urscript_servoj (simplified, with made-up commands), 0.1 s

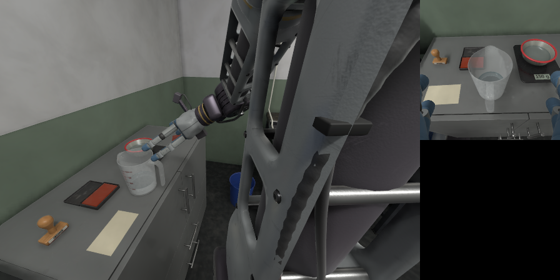R joints 48 -8 137 69 59 -28, 694 -124 230, 73 38 -56, 46 -89 0, 126, tips 18 -82 142, 18 82 142, -18 82 142, -18 -82 142. Torso joints 316. Base. Camera 299 121 466, 57 -67 -48, -76 -65 0
servoj([0.8322, -0.1481, 2.3863, 1.2023, 1.0317, -0.4819])
rq_move(0)
set_thumb([0.018, -0.082, 0.142])
set_index([0.018, 0.082, 0.142])
set_middle([-0.018, 0.082, 0.142])
set_ring([-0.018, -0.082, 0.142])
set_torso([0.316])
set_base([0.000, 0.000, 0.0000])

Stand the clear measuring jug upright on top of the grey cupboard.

servoj([0.8492, -0.1586, 2.3767, 1.1816, 1.0538, -0.4646])
set_base([0.000, 0.000, -0.0001])
